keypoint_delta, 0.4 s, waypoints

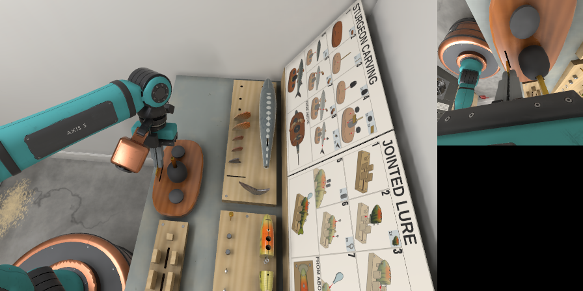R -189 701 349, -5 89 -46, 99 0 -10, 2. Base. Camera 1645, -2 87 50, 100 3 0

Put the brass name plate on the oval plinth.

R499520500505500500496500500
